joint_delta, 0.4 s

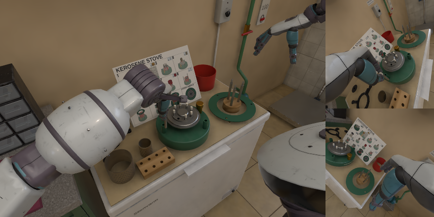R joints 37 104 31 111 110 -76 9, 595 -438 323, -1 -1 -100, 94 34 -1, 119, tips 21 -14 152, 30 130 154, 6 130 155. L joints 149 54 -86 127 89 -68 41, 618 75 229, 6 -4 -100, -79 60 -7, 0, tips 21 -44 153, 25 -69 155, 9 -55 81. Torso joints 273. Camera 143 308 720, 68 -33 -66, -48 -88 -5

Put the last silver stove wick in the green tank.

R501499501501501500501500t500500500i500500500 L480401480439458533518501t501489496i502512496m500500498
